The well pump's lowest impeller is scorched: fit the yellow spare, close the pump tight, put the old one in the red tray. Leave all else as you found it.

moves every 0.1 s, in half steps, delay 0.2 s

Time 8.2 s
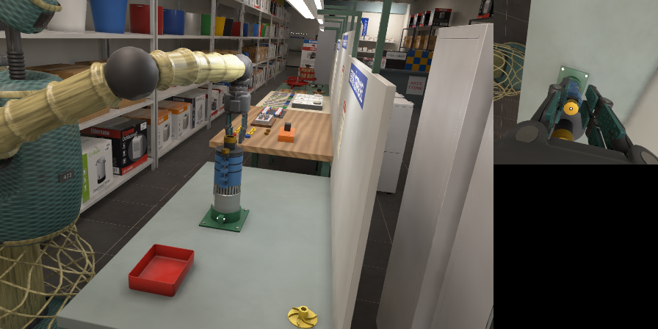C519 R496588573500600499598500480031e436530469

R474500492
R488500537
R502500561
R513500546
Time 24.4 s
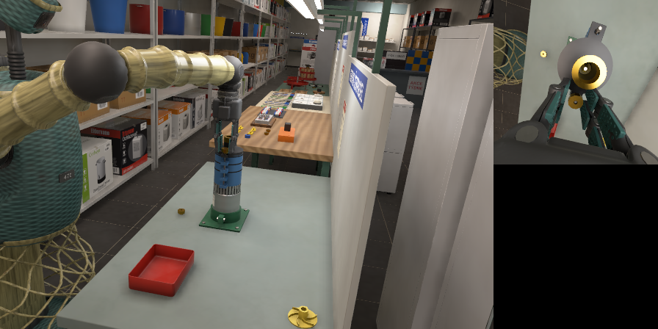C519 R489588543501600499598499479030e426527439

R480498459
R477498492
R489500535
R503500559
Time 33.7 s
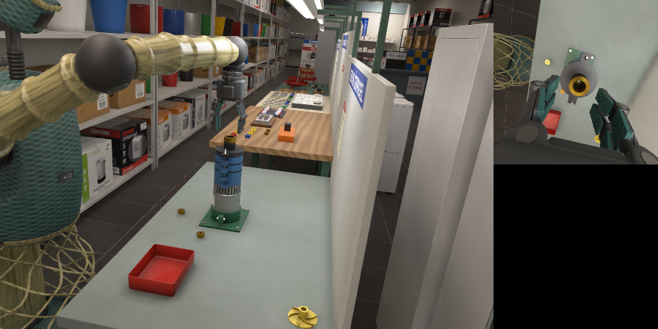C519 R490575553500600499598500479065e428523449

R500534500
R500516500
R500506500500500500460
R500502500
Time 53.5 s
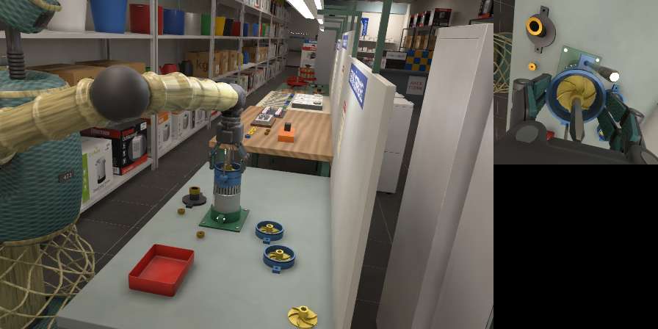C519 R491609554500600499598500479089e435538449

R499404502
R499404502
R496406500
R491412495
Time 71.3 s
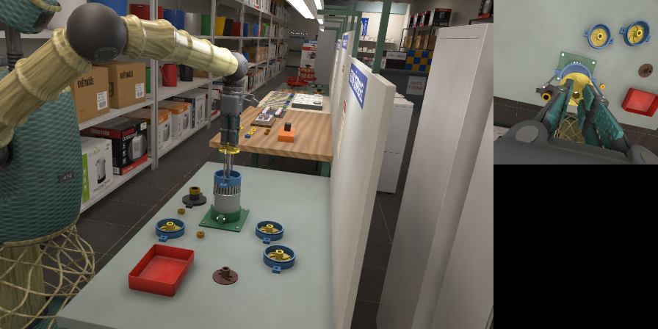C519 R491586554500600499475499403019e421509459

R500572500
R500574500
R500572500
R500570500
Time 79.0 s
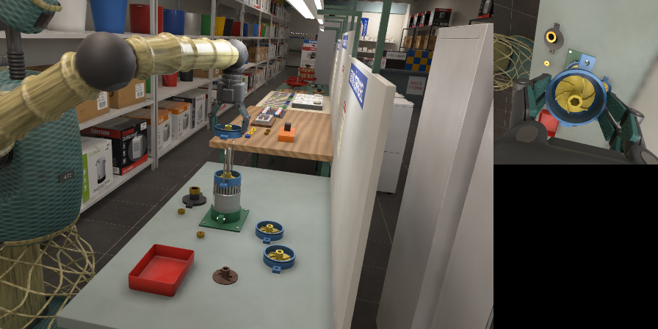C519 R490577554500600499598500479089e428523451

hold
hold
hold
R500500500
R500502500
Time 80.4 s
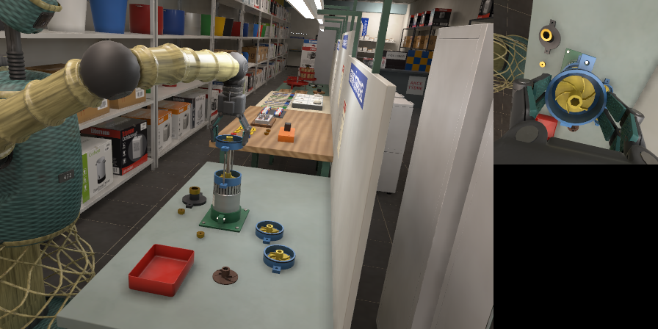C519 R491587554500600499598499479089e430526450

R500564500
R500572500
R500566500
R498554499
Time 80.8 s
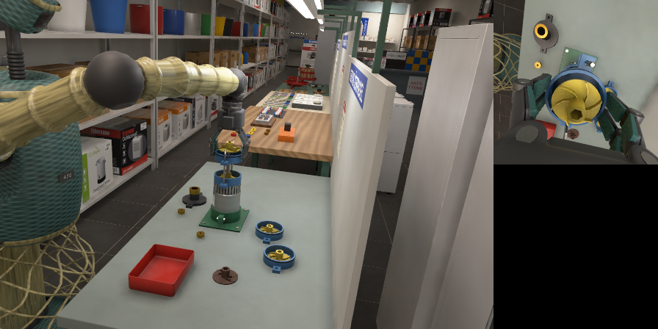C519 R491600554500600499598499479089e432531449

R498540499
R498528499
R500516500
hold
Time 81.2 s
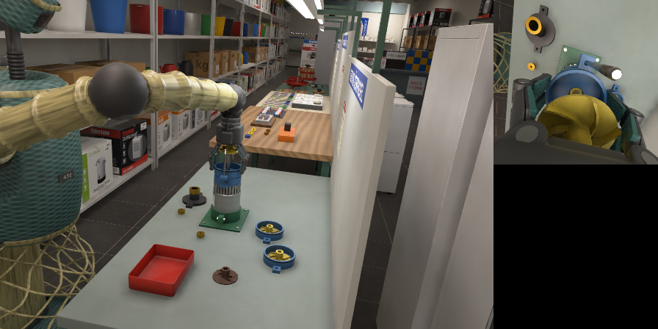C519 R491610554501600499598499479089e435537449

hold
R500504500
R500496500500500500513
hold
hold
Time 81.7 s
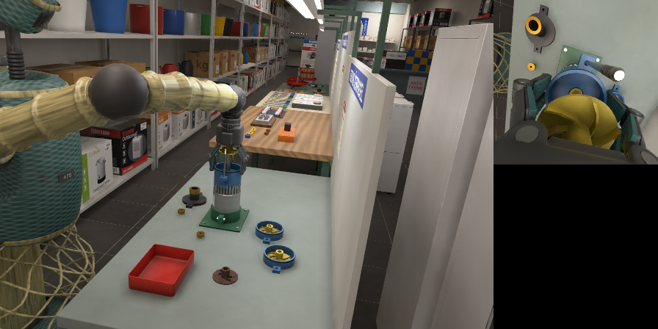C519 R491611554500600500598499479089e435537449

hold
R500496500
R500486500
R499470502
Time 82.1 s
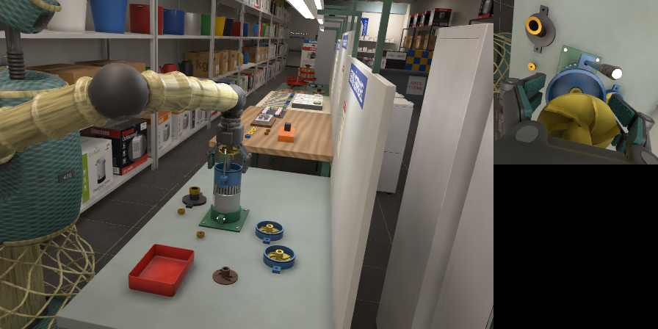C519 R491610554500600500598499479102e435537448

R499446502
R500424500
R500412500
R499416502499500502460
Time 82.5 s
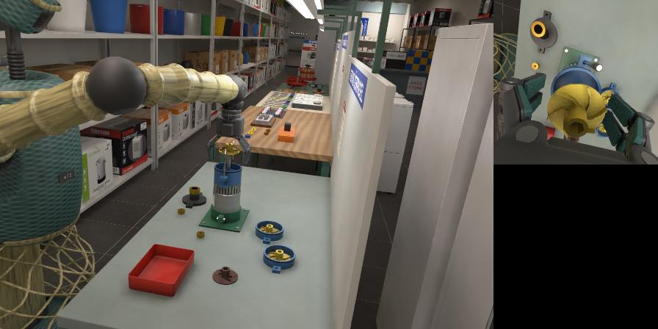C519 R491601554501600500598499479102e433534449

R501438503497500501460e492480509
R501464503498500499460
R500486500500500500460
R500496500500500500471
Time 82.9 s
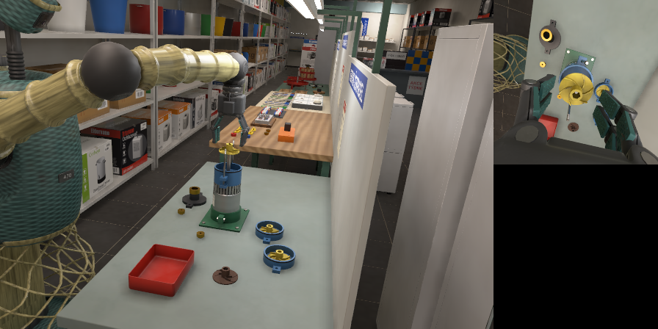C519 R491585554500600499598500480065e430527450

R500510500
R500524500
R500538500
R500548500
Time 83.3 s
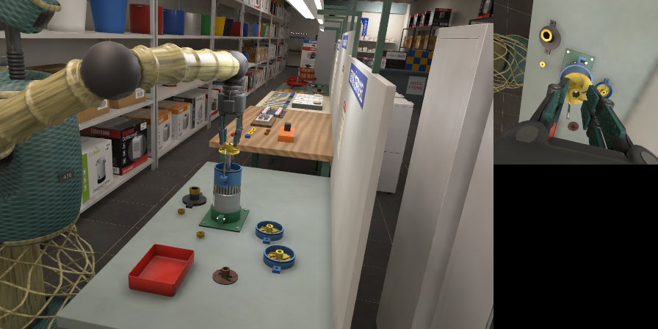C519 R491586554500600499598499479032e430527450

R500554500
R500558500
R500562500
R500562500
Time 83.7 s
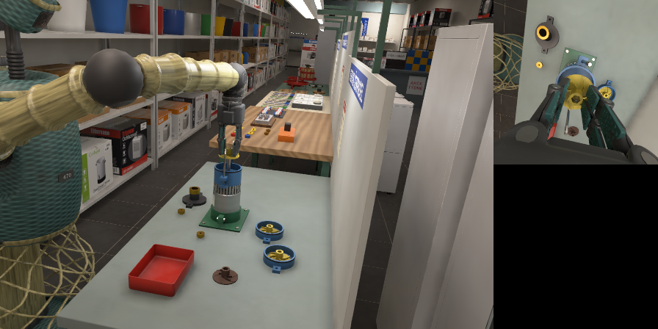C519 R491595554501600499598499479032e432530450

R498556499
R500548500
R500540500
R500532500
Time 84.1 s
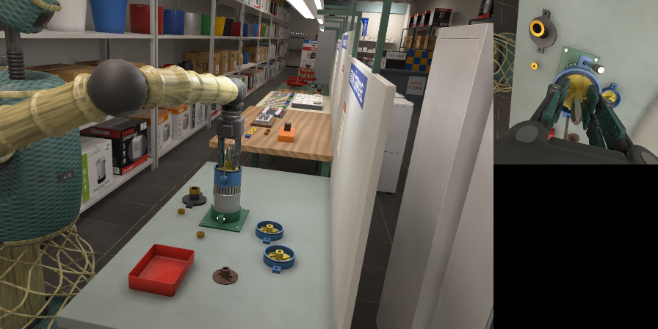C519 R491606554501600499598499479032e434535449

R500522500
hold
hold
R500506500
R500488500
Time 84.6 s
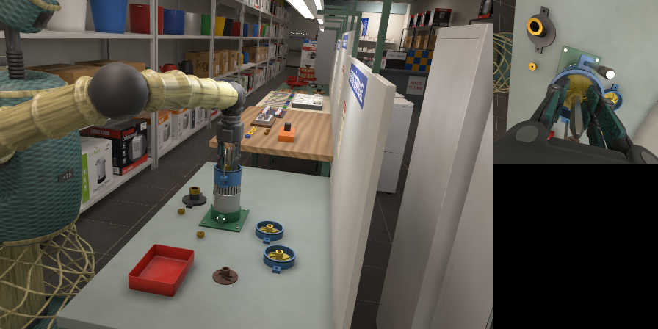C519 R491608554501600499598499479032e435537449

R500448500
R500410500
R499390502
R500390500
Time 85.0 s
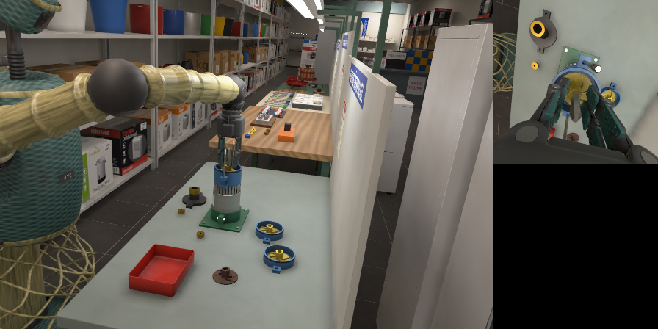C519 R491601554500600499598499479032e434534449

R510414487
R522446469
R541474440
R557494415500500500540
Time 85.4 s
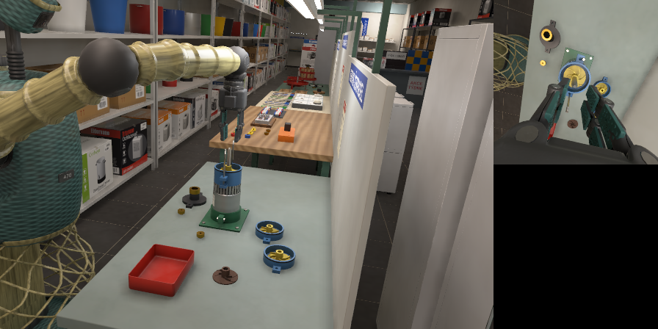C519 R493580552501600499598499479032e429525450

R566512399500500500540
R571526395500500500540
R568548400500500500540
R561570408500500500532
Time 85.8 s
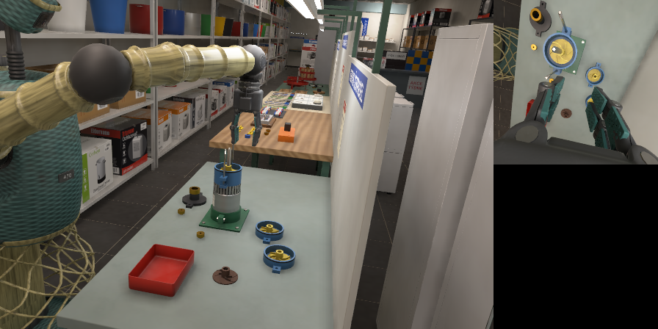C519 R505580533500600499598500479063e428528442

R556588417
R552598424
R546606432
R543608437
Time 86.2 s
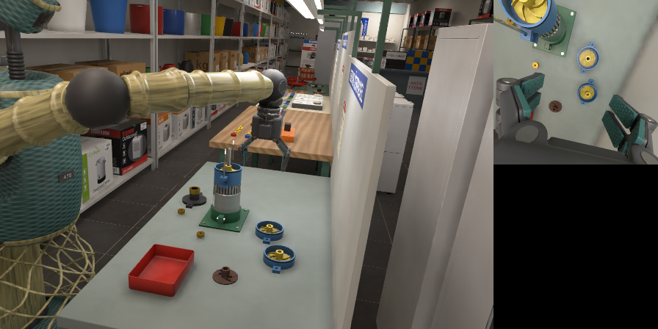C519 R519596513499600500598501479106e429538433

R543610437
R540608438
R533602450499502497500
R523590467
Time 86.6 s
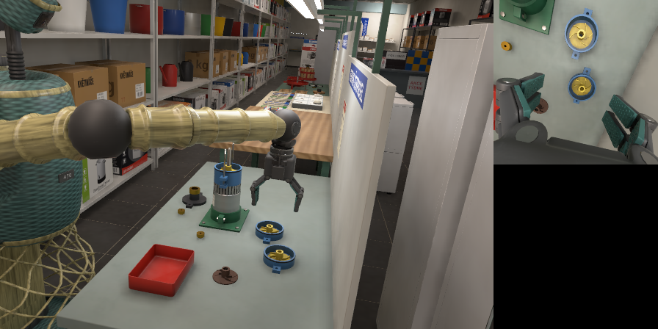C519 R528620498499600500598501479106e432552427

R512566484
R504540497
R500518500
hold
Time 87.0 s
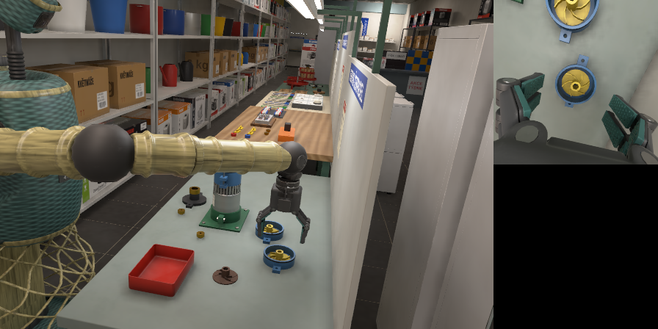C519 R533637491500600500598500479106e433562425

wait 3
R499500502
R499498502
hold
hold
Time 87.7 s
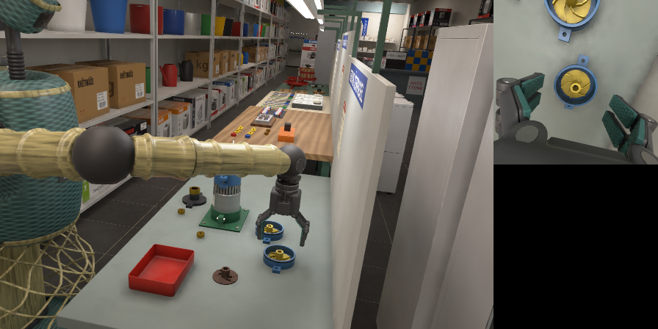C519 R533639491500600499598499479106e433563425

hold
R499512502500500500496
R499526502
R500546500
R500556500
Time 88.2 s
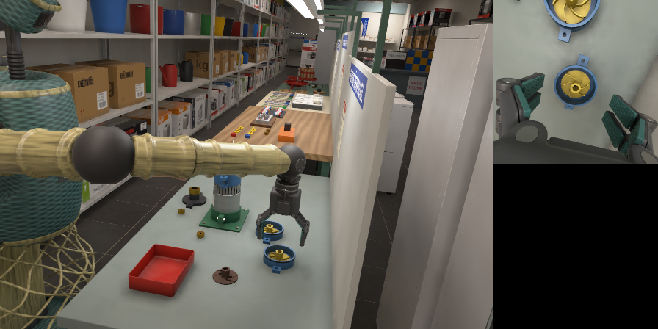C519 R533639491500600499598499479103e434564425

R499548502
R499528502
R500514500
R500506500500500500473
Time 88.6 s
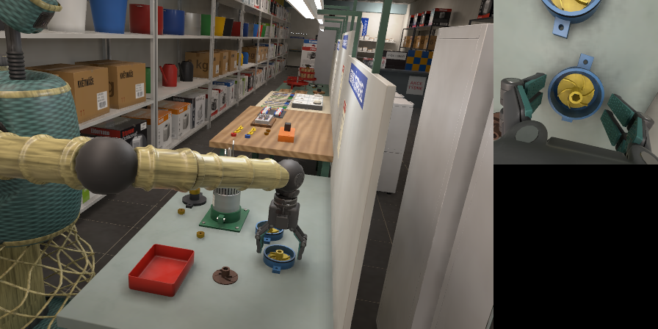C519 R533650491500600499598500479102e435569425

hold
hold
hold
R500498500
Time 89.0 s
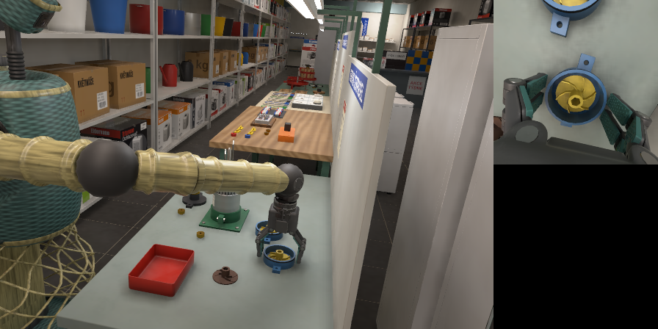C519 R533652491500600499598500479092e435570426

R500484500
R499466502
R495434509
R487410518
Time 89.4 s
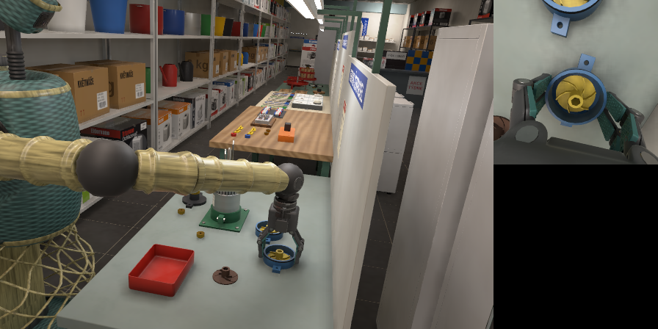C519 R533651491500600499598500479089e435569425

R478394536
R467396550
R459400560
R457400563e493450517
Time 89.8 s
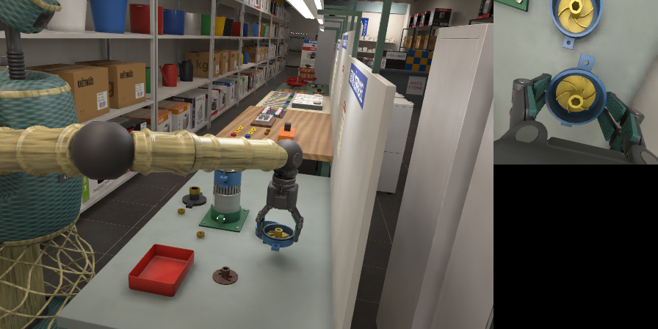C519 R530633496501600499598499479089e433559426

R457400563
R459402564
R459402564
R456402565
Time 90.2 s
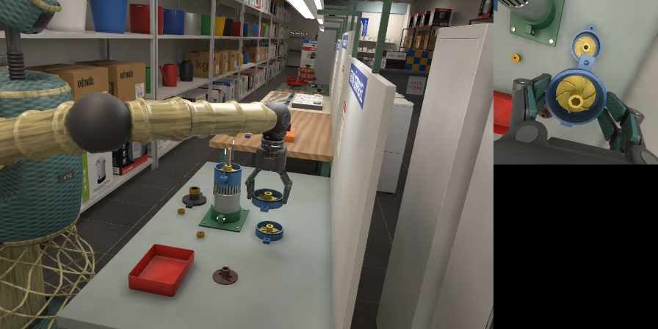C519 R521611509501600499598499479089e431547429

R454404568
R453412572
R448422581499498502500
R442436587
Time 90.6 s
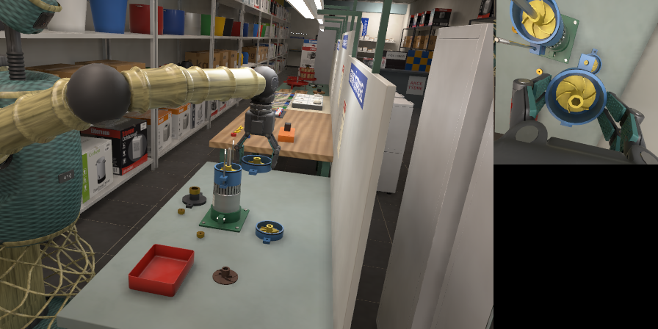C519 R511590524501600499598499479089e429535436

R439460592
R440484590
R453504572
R468518549
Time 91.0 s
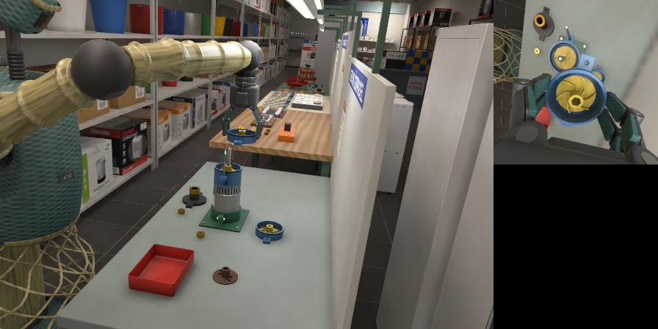C519 R499576543500600499598499479089e428525446

R485528523
R494530506
R500518500
R501504498
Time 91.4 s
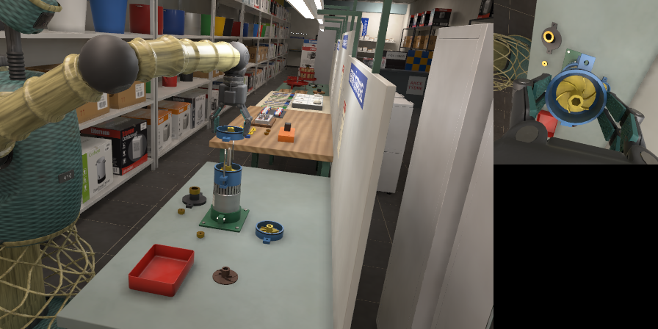C519 R491579554500600498598499479089e429524452

hold
hold
R500508500
R500520500
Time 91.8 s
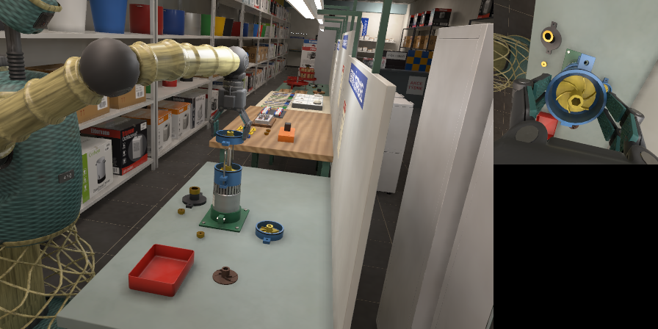C519 R491582554500600499598500479089e429525451

R498530499
R498536499
R500542500
R500548500
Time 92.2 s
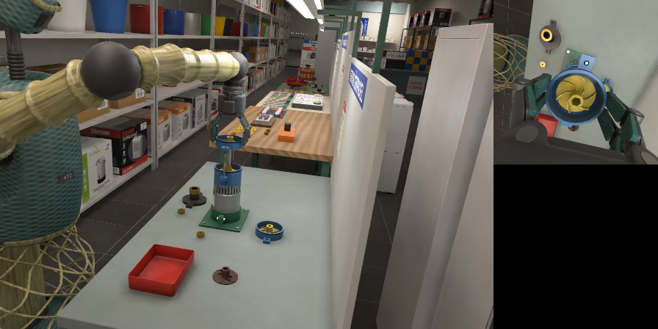C519 R491587554500600499598500479089e430527451

R500556500
R500556500
R500544500
R498530499
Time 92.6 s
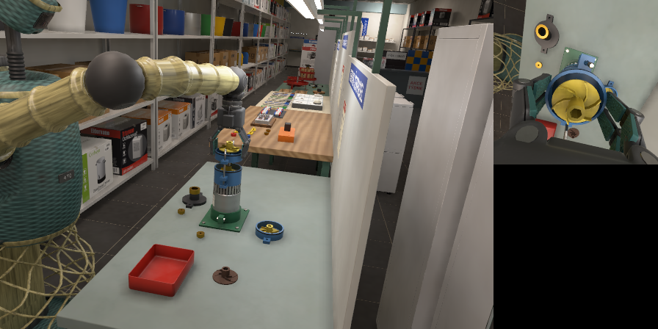C519 R491598554500600499598500480089e432531450

R498514499
hold
hold
R500500500500500500513
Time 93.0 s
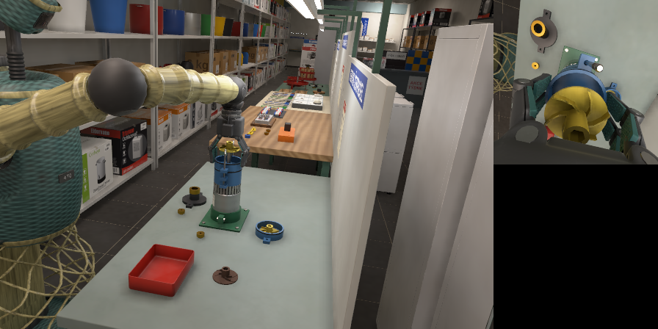C519 R491604554500600499598500479089e434534449

hold
hold
R499498502
R499494502
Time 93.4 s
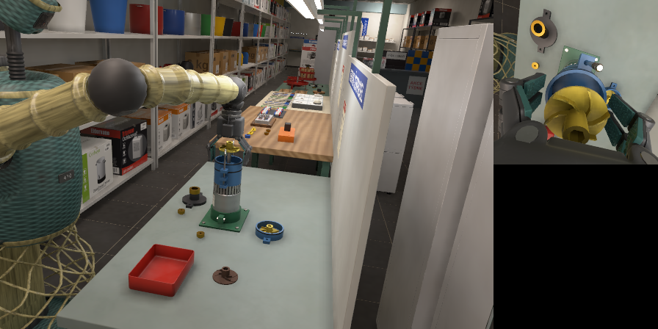C519 R491604554500600499598500479102e434534449

R500486500
R500468500
R499448502
R499436502
